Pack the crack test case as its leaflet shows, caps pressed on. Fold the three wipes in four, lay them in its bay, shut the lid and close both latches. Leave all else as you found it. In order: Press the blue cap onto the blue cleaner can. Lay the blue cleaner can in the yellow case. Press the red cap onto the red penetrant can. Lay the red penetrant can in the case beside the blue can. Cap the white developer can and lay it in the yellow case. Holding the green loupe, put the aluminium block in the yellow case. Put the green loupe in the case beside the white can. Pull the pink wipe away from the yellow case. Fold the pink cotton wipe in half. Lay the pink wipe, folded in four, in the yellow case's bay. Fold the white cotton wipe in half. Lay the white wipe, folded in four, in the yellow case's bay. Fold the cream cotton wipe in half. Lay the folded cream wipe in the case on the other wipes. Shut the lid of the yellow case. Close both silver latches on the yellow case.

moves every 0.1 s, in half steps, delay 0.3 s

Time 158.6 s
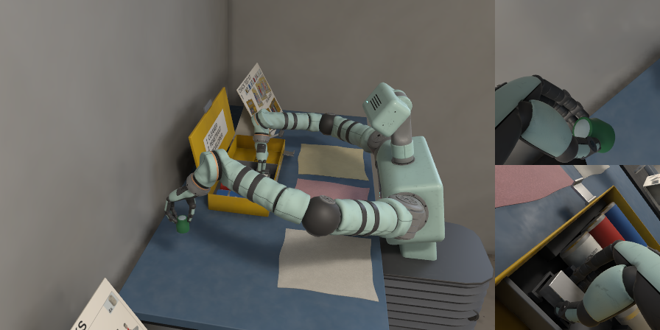C530 R519728641502600509487509401020t512520605i516552605m504552605e588692679 L459685502500600499600500491021t513481605i518447605m504447606e547654463

R503496501490498503500
R503496501492500502500
R503498501494500501500
R504500498
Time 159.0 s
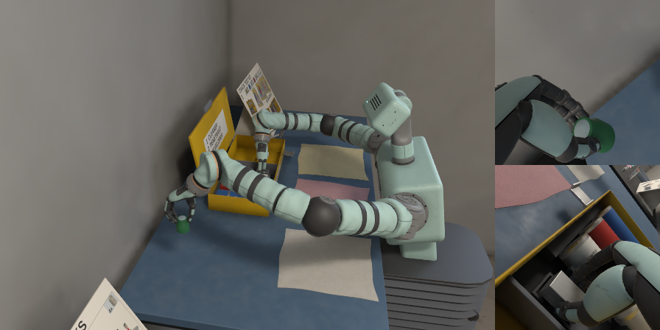C530 R520728641500600503487503401020t512520605i516552605m504552605e590694679 L459685502500600500600500491021t513481605i518447605m504447606e547654463

R503500496
R502502499
R502502499
R501502497
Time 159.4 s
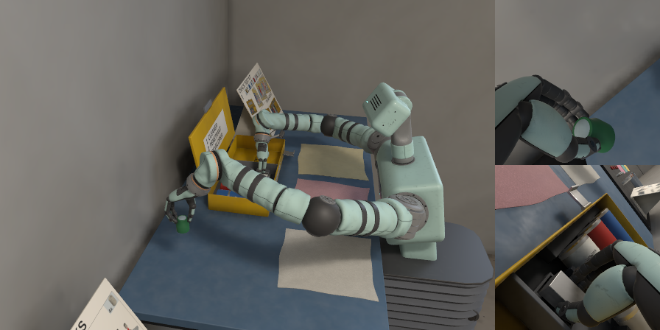C530 R520729641500600500487500401020t512520605i516552605m504552605e590694680 L459685502500600500600500491021t513481605i518447605m504447606e547654463

R501502497
R502496499
hold
hold
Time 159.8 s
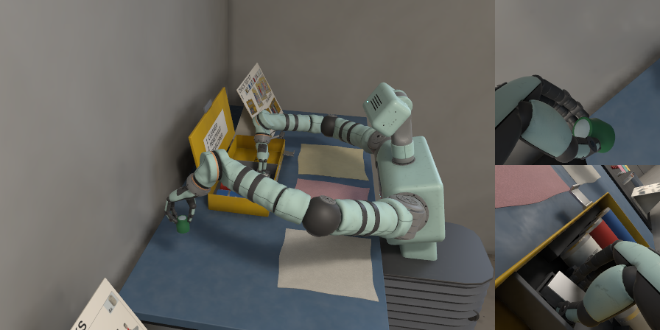C530 R520730641500600500487500401020t512520604i516553605m504552605e590695680 L459685502500600500600500491021t513481605i518447605m504447606e547654463

R502498499
hold
hold
hold
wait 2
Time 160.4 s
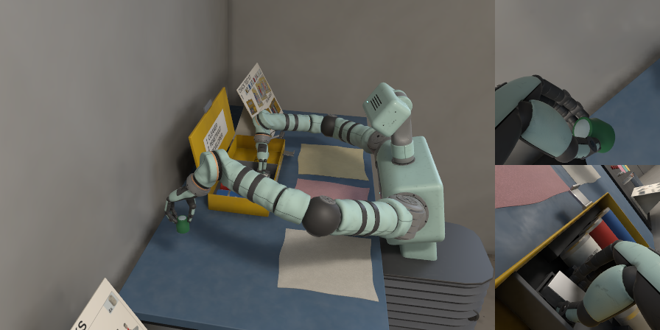C530 R520729641500600500487500401020t512520604i516553605m504552605e590695680 L459685502500600500600500491021t513481605i518447605m504447606e547654463

hold
R504498498
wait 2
R504498498498500496500t501518495i501491497m500495499
R502498499498500492500
R499498498498500492500
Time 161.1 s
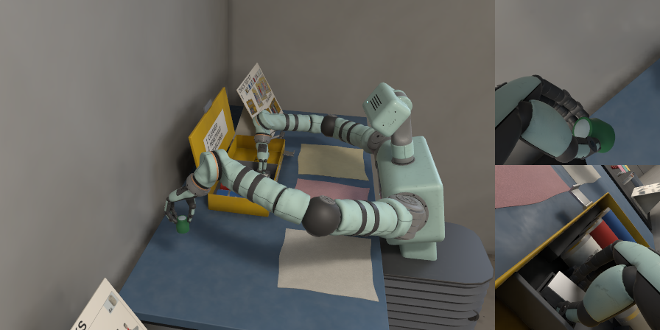C530 R520729641500600500487500401020t512520604i516553605m504552605e591695680 L459685502500600500600500491021t513481605i518447605m504447606e547654463

R499500498498500492500
R499500498498500492500
R499500498499500494500
R501502497500500496500
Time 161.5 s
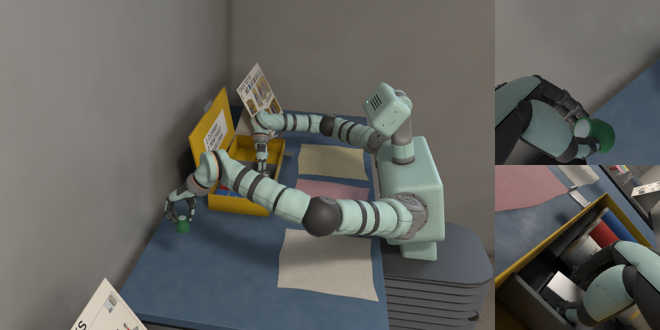C530 R520730641506600498487499401020t513520604i518553605m504553605e588694678 L459685502500600500600500491021t513481605i518447605m504447606e547654463

R502496499500500500500
R502496499
hold
hold
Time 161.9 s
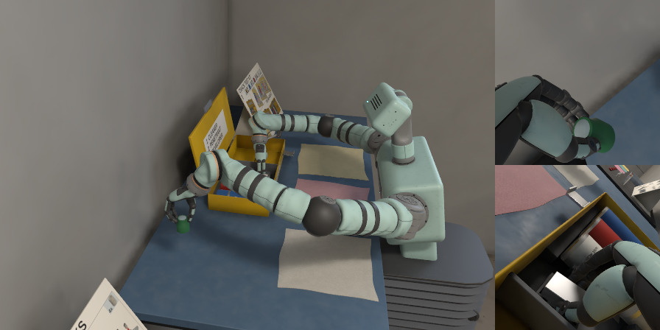C530 R520730641509600498487499401020t513520604i518553605m504552605e587694678 L459685502500600500600500491021t513481605i518447605m504447606e547654463

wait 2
R504498498499498498500
hold
R504496498
hold
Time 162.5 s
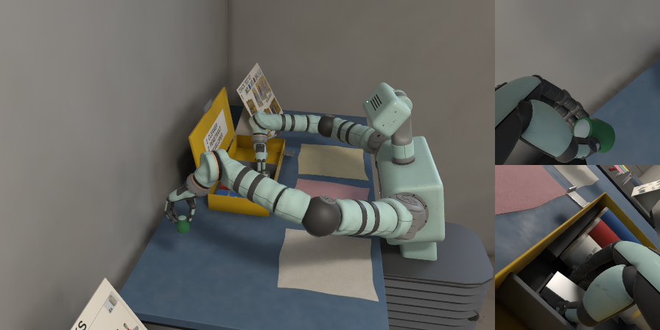C530 R520730641508600498487499401020t513520604i518553605m504553605e587694678 L459685502500600500600500491021t513481605i518447605m504447606e547654463

R505496497
hold
R505496497
R508498498t502518495
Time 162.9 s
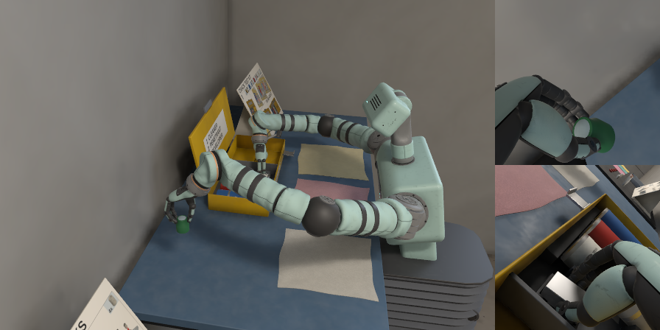C530 R520730641509600498488499401020t513520604i518553605m504553605e588694678 L459685502500600500600500491021t513481605i518447605m504447606e547654463

R508498498500500500500
R505500497
hold
hold
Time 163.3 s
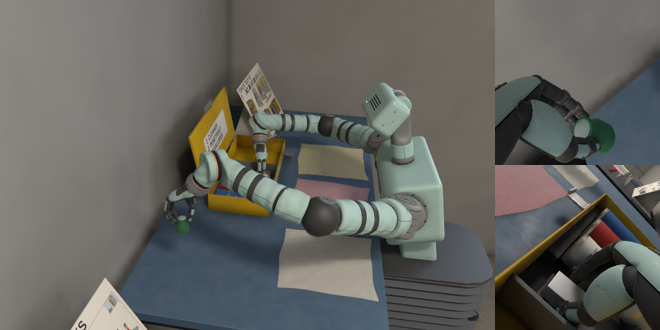C530 R520730641509600498487499401020t512520604i517553605m504553606e588694678 L459686502500600500600500491021t513481605i518447605m504447606e547654463

hold
R504498500t502514497i500493498m500496499
R503498501t501505499i500498499m500499499
Rt500499500i500501500m500501500
Rt500498500i500501500m500501500
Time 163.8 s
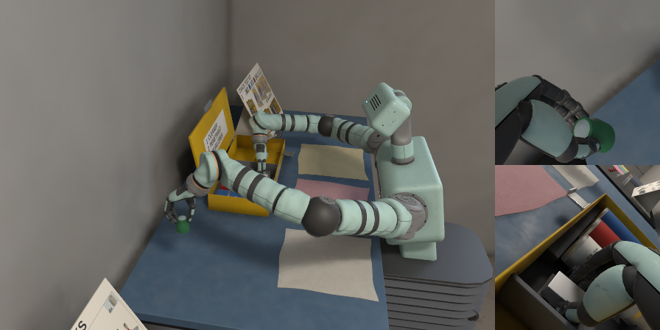C530 R520730641509600498487499401020t512520604i517553605m504553606e588694678 L459685502500600500600500491021t513481605i518447605m504447606e547654463

Rt500498500i500502500m500502500
Rt500498500i500502500m500503500
Rt500496500i500503500m500504500
Rm500505500
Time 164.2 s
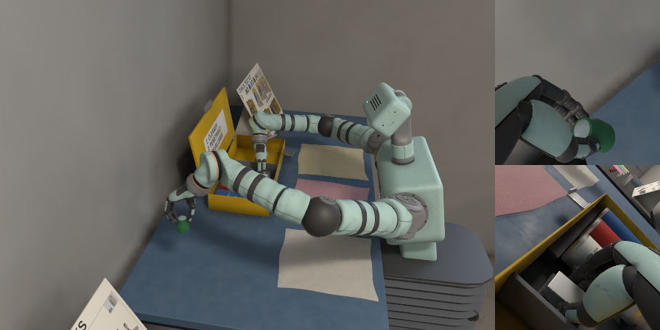C530 R520730641509600498487499401023t512518605i518555605m504554606e588694678 L459685502500600500600500491021t513481605i518447605m504447606e547654463

Rt500495499m500506500
R504492498t500494500i500502500
R504488500t500493500m501507501
R504480500t500492500i500502500m501507501 L505498506
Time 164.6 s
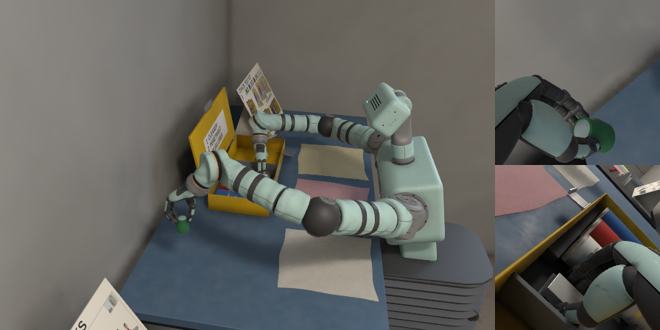C530 R520730641509600498487499401024t512519604i518556605m503554605e588694678 L459685502500600500600500491021t513481605i518447605m504447606e547654463

R503472501500502500500m501506501 L509498518500502500500
R504462503501504502500t500493500i500499500m500504501 L512500534500506500500
R506456504501506502500t500498500i500500501m500501500 L516504550500508500500
R507452505501510502500t500505500i500501500m499499500 L523508569500510500500t503485496m500507497
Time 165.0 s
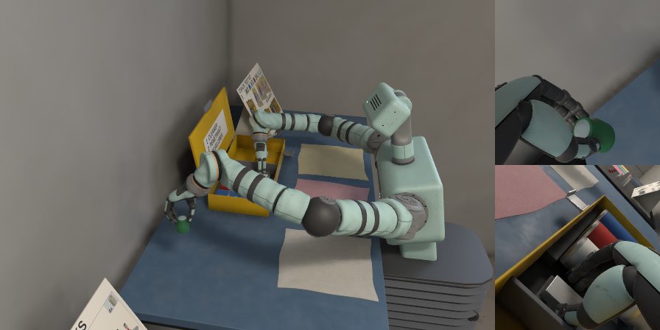C530 R520727641509600498487499401031t512516604i518558605m504560605e588692678 L459686503500600500600500491021t513481605i518447605m504447606e547654463

R509452505502514504500t500507500 L527510582500514500500
R512454507503520505500 L528510589500514500500
R516454510501524506500t500504500i500501500m500499500 L528510589500514500500
R518458513501528506500 L528510589503514501500t500485496e481496543
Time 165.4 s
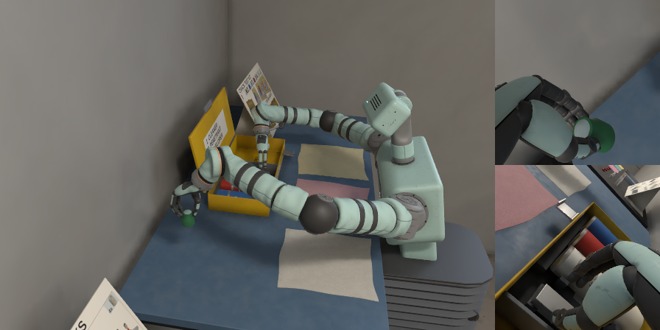C530 R521718642508600498481500402034t512513604i518559605m504561605e590687680 L463688515500600499599500484021t514481605i517447605m503447605e545654467

R518464513503530505500 L527512590503514501500
R517468512503532505500 L528512589500514500500
R517476512502532504500 L527514587500514500500
R517480512501532502500 L526512588502514499500
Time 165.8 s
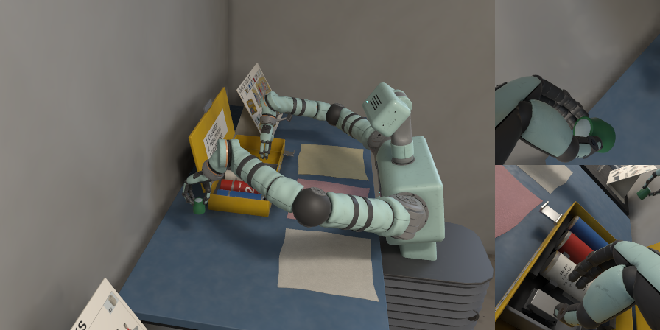C530 R524709645503600499462500408029t512518604i518560605m504560605e599681685 L469691535500600500596500474021t515481604i517447605m503448605e541653475

R516486510501534502500 L526514588502512499500t499485497m500505498
R516488510500534500500 L526514588500512500500
R517488512498532501500 L526512588501512502500
R517490512498532501500 L525514586503512501500
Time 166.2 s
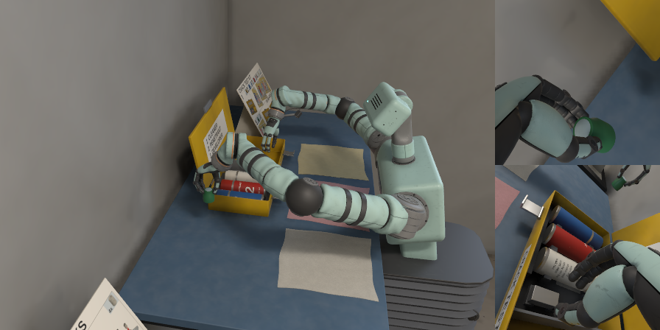C530 R527704648500600501440501420029t513518604i518560605m504560605e608676688 L474694555500600499593500464021t514481604i517447605m503448605e538654487

R517490512500534500500 L525514586503512501500
R516490510502534499500 L525514586500512500500e499510574
R514490511500532500500 L525514586500512500500
R514490511500532500500 L526514588501512502500
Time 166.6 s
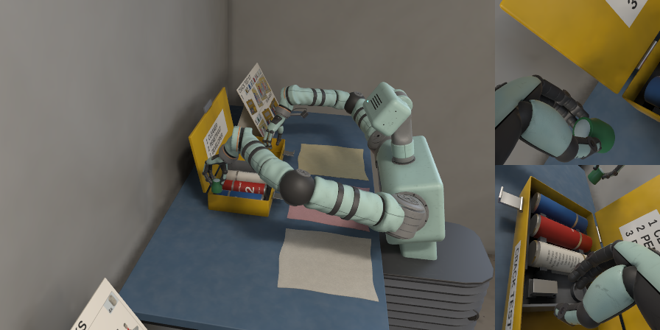C530 R530703651500600500422500438029t513518604i518560605m504560605e617671689 L480698576500600500589500455021t513481605i517447605m503448605e536657501

R516488510500532500500 L527514585501510502500
R515490508500528500500 L522512572503510501500
R512492505500522500500 L518508554503508501500
R508494503501514502500 L512504534501504502500
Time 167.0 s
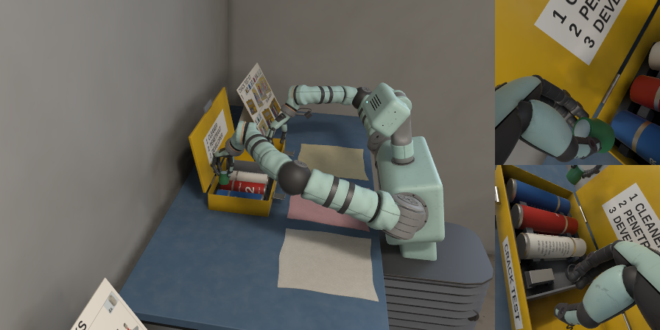C530 R533701653500600500408500460029t513518604i518560605m504560605e623665688 L485702596500600499585499448021t513481605i517447605m503448605e537659518

R504494500501508502500 L507500519501502502500
R504496498500504500500 L504498507
hold
Lt499485496
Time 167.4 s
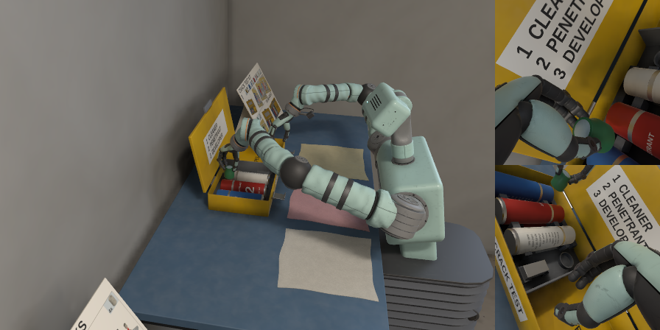C530 R535700655500600500404500474029t513518604i518560605m504560605e626663688 L488704607500600499583499444021t513481605i517447605m503448605e539662526

hold
hold
hold
L504496494
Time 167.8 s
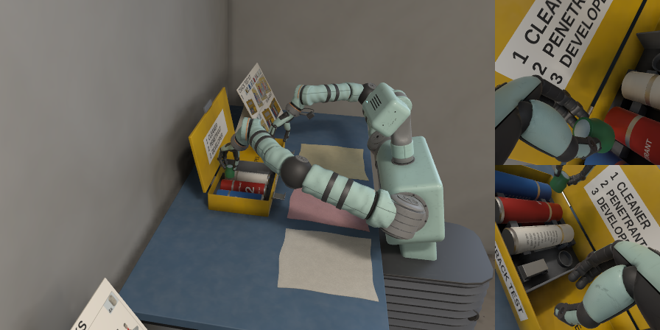C530 R535700655500600500403500475029t513518604i518560605m504560605e626663688 L488704608500600500582500443021t512481605i517447605m503447605e539662526

L503496492
hold
hold
hold
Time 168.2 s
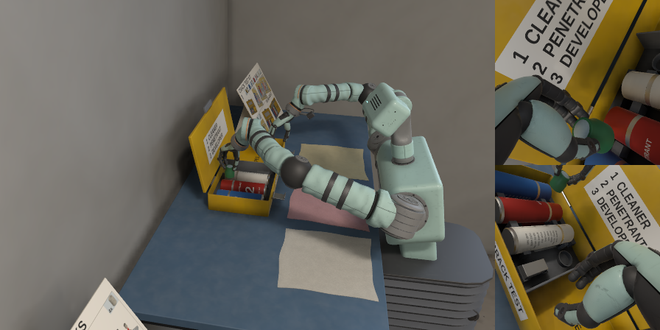C530 R535700655500600500403500475029t513518604i518560605m504560605e626663688 L488704607500600500582500443021t512481604i517447605m503447605e539662526

B500498500
B500488499
B500473498
B500459498
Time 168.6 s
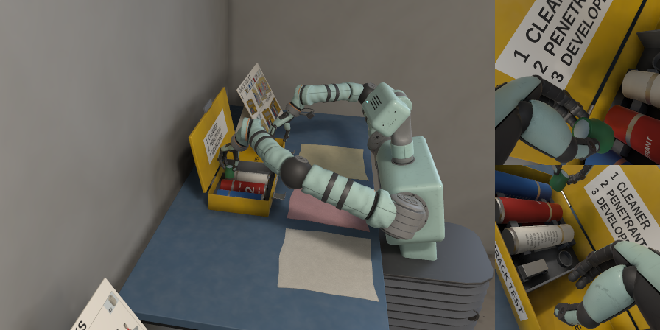C530 R535700655500600500403500475029t513518604i518560605m504560605e626663688 L488704607500600500582500443021t512481604i517447605m503447605e539662526

B500450497
B499446496
B499447497
B500454497
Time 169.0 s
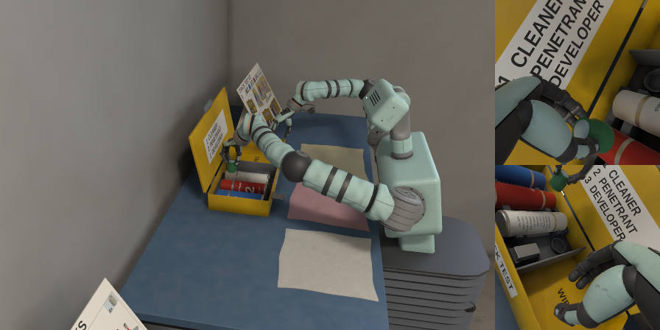C530 R539700672500600500403500475029t513518604i518560605m504560605e631663704 L491704624500600500582500443021t512481604i517447605m503447605e542662543

B500466498
Lt502485496 B500481499
hold
hold
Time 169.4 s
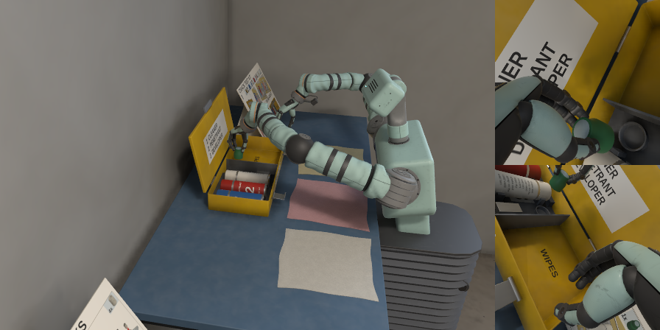C530 R544701694500600499403500476029t513518604i518560605m504560605e635663724 L496704646500600499581500442021t512481604i517447605m503447605e545662563

hold
hold
hold
hold
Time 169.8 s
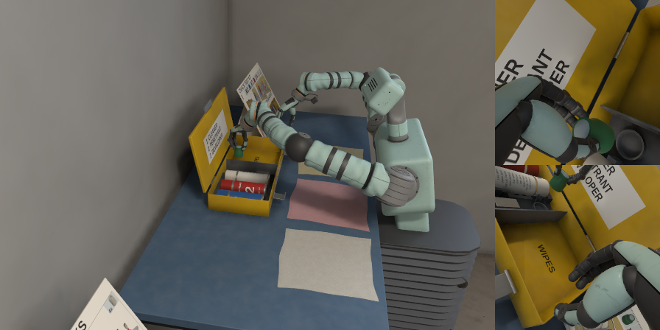C530 R544700693500600500403500476029t513518604i518560605m504560605e635663725 L495704646500600500581500442021t512481604i517447605m503447605e545662564

hold
hold
hold
hold
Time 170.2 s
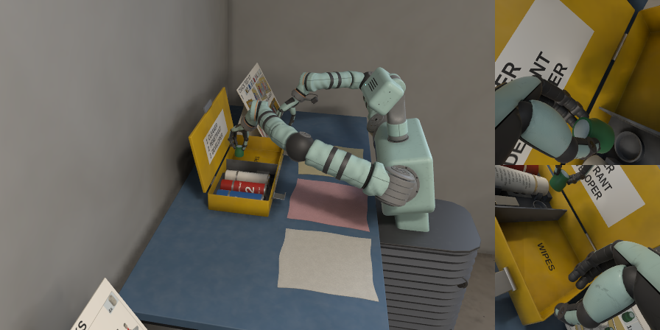C530 R544701695500600500403500476029t513518604i518560605m504560605e636663725 L496704647500600500581500442021t512481604i517447605m503447605e545662565

L504502498
L502510499
L501520497
L501530497
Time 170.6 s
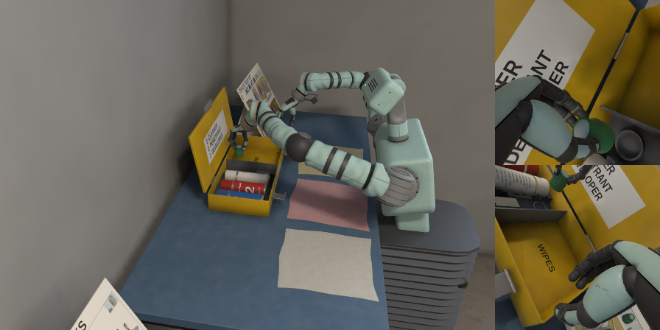C530 R544700694500600500403500476029t513518604i518560605m504560605e636663725 L496705647500600500581500442021t512481604i517447605m503447605e545662565

L502536499
L502540499
L502536499
L502532499
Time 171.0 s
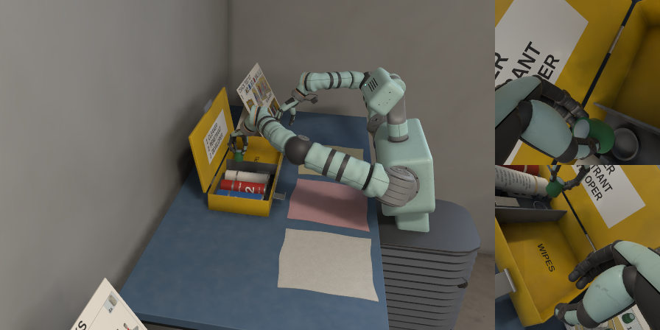C530 R544700694500600500403500476029t513518604i518560605m504560605e635663725 L495712647500600500581500442021t512481604i517447605m503447605e544666565

L502524499
L503518496
L503512496
L503504496
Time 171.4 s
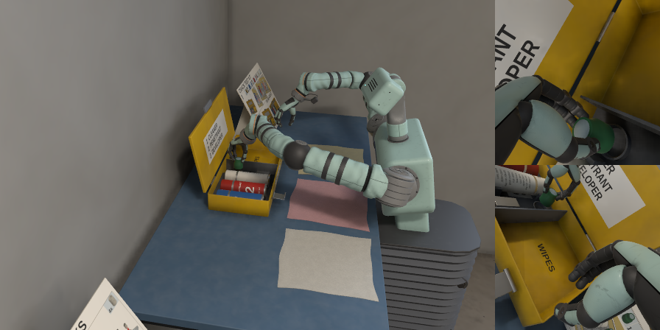C530 R544700694500600500403500476029t513518604i518560605m504560605e636663725 L495719648500600500581500442021t512481604i517447605m503447605e544670565

hold
hold
hold
L501498497
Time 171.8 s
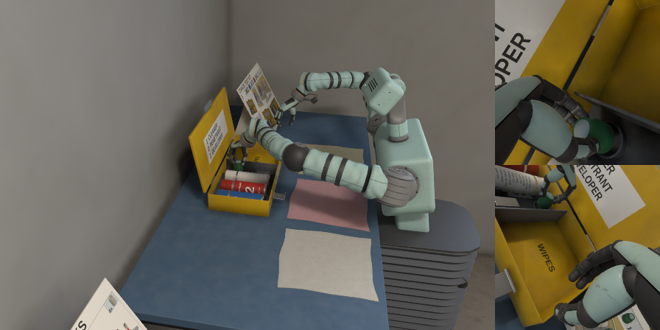C530 R544700694500600500403500476029t513518604i518560605m504560605e636663725 L495722648500600500581500442021t512481604i517447605m503447605e544671565

hold
L503500496
L504502498
L504504498
L503506496
L503506496
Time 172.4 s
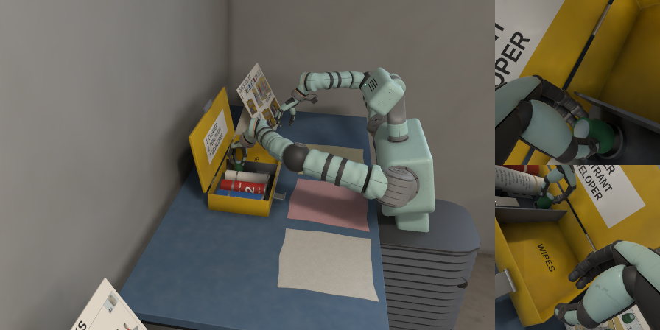C530 R544700694500600500403500476029t513518604i518560605m504560605e636663725 L495722648500600500581500442021t512481604i517447605m503447605e544672565

L503504496
L503504496
L503504496
L503504496
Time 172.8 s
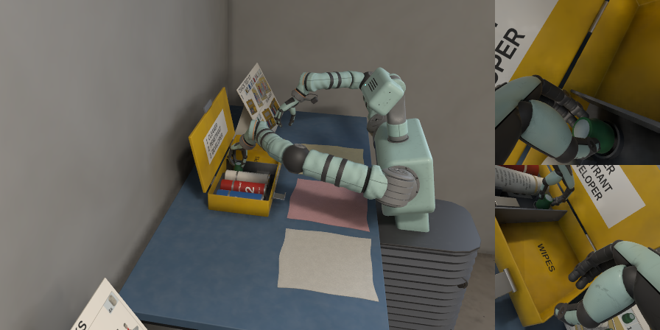C530 R544700694500600500403500476029t513518604i518560605m504560605e636663725 L495724648500600500581500442021t512481604i517447605m503447605e544673565

L504502498
L504502498
L503502496
L503502496
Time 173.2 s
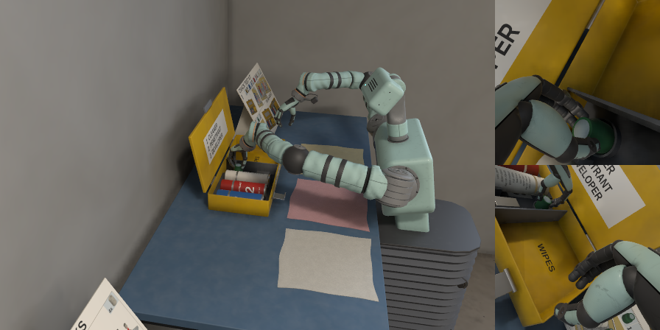C530 R544700694500600500403500476029t513518604i518560605m504560605e636663725 L495726648500600500581500442021t512481604i517447605m503447605e543674565

hold
L503498496
hold
hold
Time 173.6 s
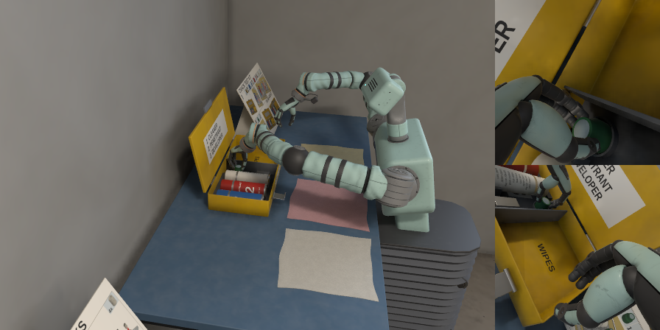C530 R544700694500600500403500476029t513518604i518560605m504560605e636663725 L495727648500600500581500442021t512481604i517447605m503447605e543674565

Lt500492499i500505499m501503499
L503500496t499500500i500501500m500501500
Lt500501500i500499500m500499500
Lt500501500i500498500m500498500
Lt500502500i500497500m500497500
Lt500503500i500497500m500497500
Lt500506500i500491500m500491500
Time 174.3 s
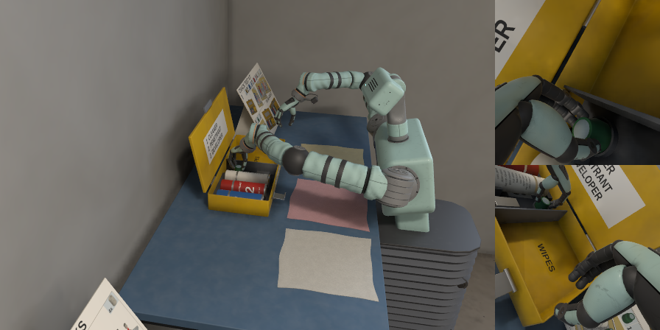C530 R544700694500600500403500476029t513518604i518560605m504560605e635663725 L495727647500600500581500442024t512483605i518446606m503446606e543674565

Lt501504500
Lt501501500
Lt501498500
L502496499
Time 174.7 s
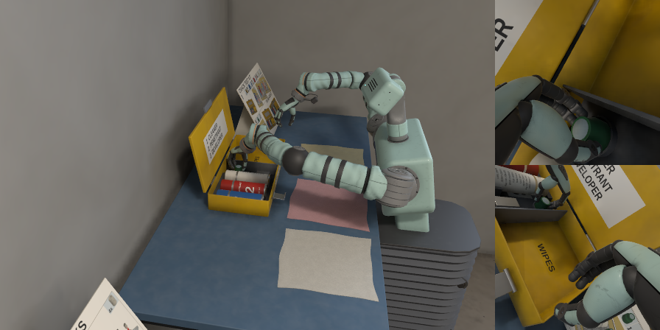C530 R544700694500600500403500476029t513518604i518560605m504560605e636663725 L495728647500600500581500442034t512487605i518440606m503440606e543674565

hold
Lt500499500m501500500
L503496496
hold
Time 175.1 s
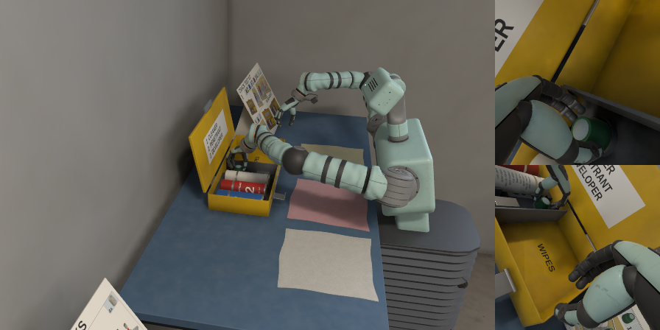C530 R544700694500600500403500476029t513518604i518560605m504560605e636663725 L495727648500600500581500442037t513486605i518436606m503436606e543674566

Rt500498500i500503500m500503500 L503494496
L503490496
L503484496
L503476496
L503466492500498500500
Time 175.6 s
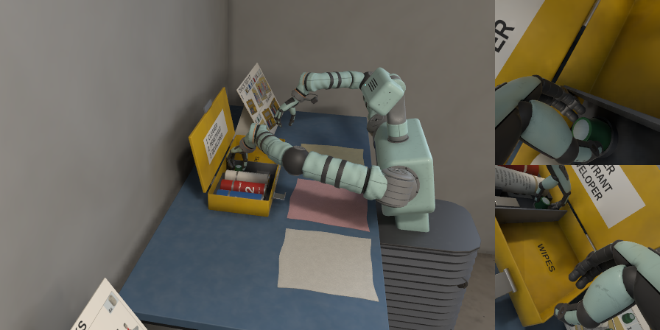C530 R544700694500600500403500476032t512517604i518562605m504562605e636663725 L495727648500600500581500442036t513485605i518436606m504436606e543674565

L501456488e503476496
R498496496 L501454484502496499500e501472493
R492496493500502500500 L499454476500494500500
R481498485500506500500 L498458465500492500500
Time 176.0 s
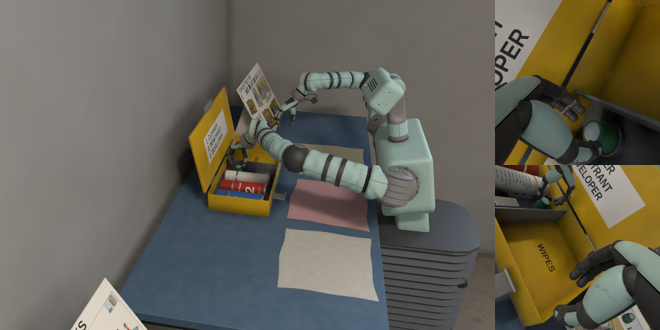C530 R544700694500600500403500476034t512517604i518563605m504563605e636663725 L495720647500600500582500443036t513485605i518436606m504436606e543670564

R466498477500510500500 L497460457500490500500
R450496467500512500500 L494464447500488500500
R436496456501516502500 L494468438502486499500
R429498451501518502500 L492472430500484500500
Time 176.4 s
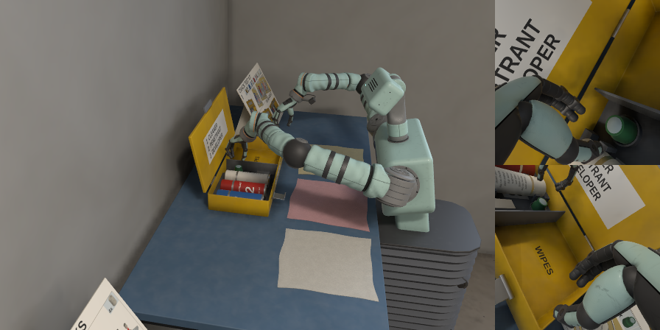C530 R539701692500600500402500480034t512516604i518563605m504563605e629667726 L494711640500600500585500448036t513485605i518436606m504436606e543663558

R429498446501520502500 L491474428499482498500
R433498442501518502500 L490478427499482498500
R438498437501516502500 L491482424500484500500
R440500434503516501500 L491488424500484500500
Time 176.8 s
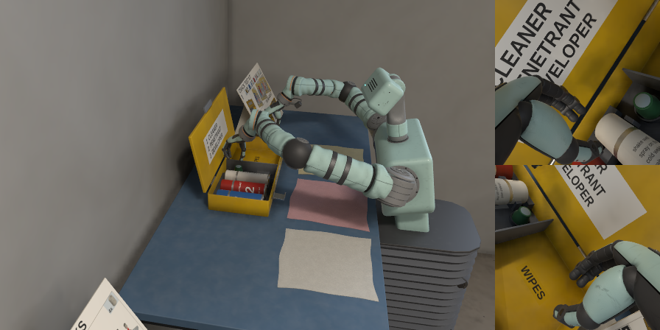C530 R524701682501600500400501494034t512516604i518563605m504563605e608675722 L492706626500600501591501458036t513485605i518436606m504436606e542658546

R443502430501516502500 L490492425499484498500e506488453
R446504426501516502500 L489494423499484498500
R447504426501514502500 L489494423499486498500
R454502434501512502500 L490496429498488501500
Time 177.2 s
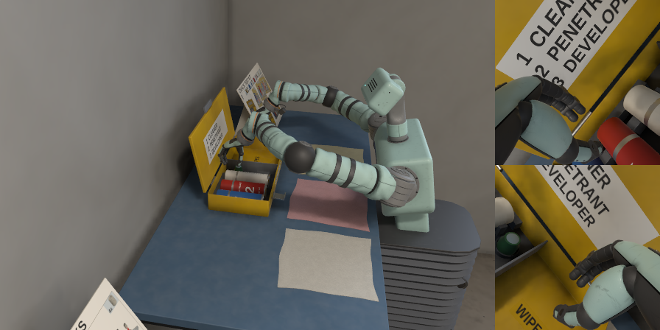C530 R510701668501600500400501506034t512516604i518563605m504563605e589676712 L489703610500600501595501470036t513485605i518436606m504436606e543654533

R462500445501510502500 L491498442498488501500
R473500460499508503500 L496496460499492498500
R486500476499506503500 L498496474499494498500
R494498487 L501496488
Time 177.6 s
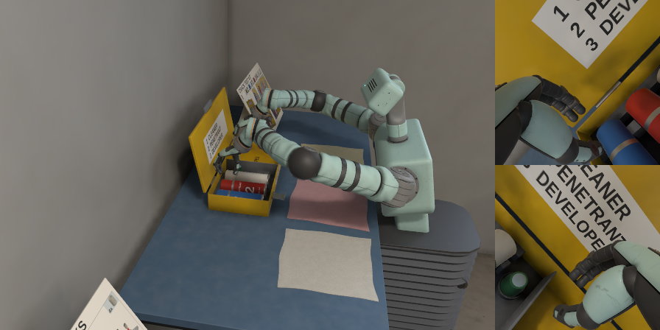C530 R499703654501600501401501515034t512516604i518563605m504563605e576676699 L486703595499600501598501480036t513485605i518436606m504436606e544653523

L503496496
hold
hold
hold
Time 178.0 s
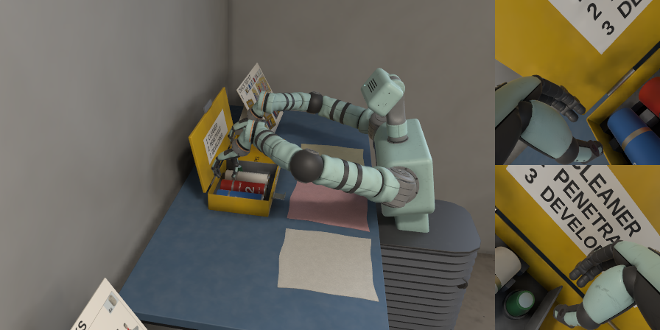C530 R496703650500600500402500518034t512516604i518563605m504563605e573676695 L486703591500600500598500482036t513485605i518436606m504436606e545653520

hold
hold
L503498501
hold
L503496501
L503496501
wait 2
B495500500
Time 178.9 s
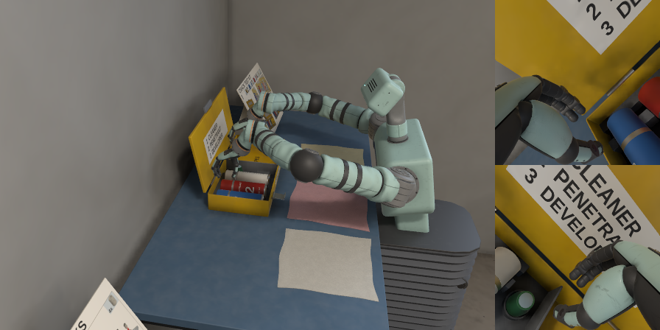C530 R496703650500600500402500518034t512516604i518563605m504563605e573676696 L486703591500600500598500482036t513485605i518436606m504436606e545653521

B485500500
B475500500
B465500500
B457500500
B449499500
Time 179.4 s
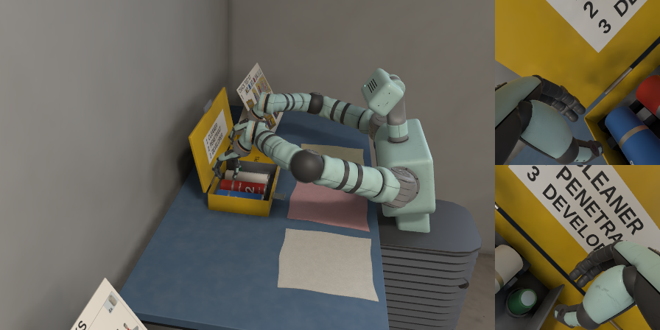C530 R499704650501600500402501518034t512516604i518563605m504563605e580676695 L489704591501600500598499482036t513485605i518436606m504436606e551653519

B443499500
B439500500
B435500499
B433500499
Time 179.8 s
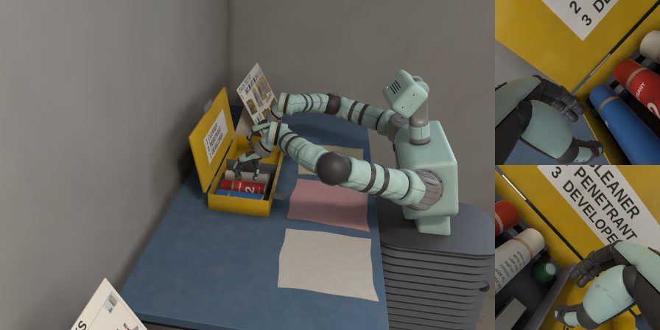C530 R521703646500600500402500518034t512516604i518563605m504563605e601676691 L510703587500600500598500482036t513485605i518436606m504436606e573653516

B434500500
B436500500
B439500500
B445500500
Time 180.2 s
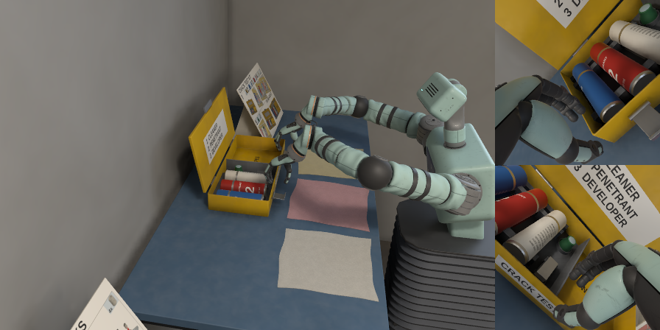C530 R549703641500600500402500518034t512516604i518563605m504563605e630676685 L538703582500600500598500482036t513485605i518436606m504436606e601653510

B451500500
B459500500
B468499500
B478499500
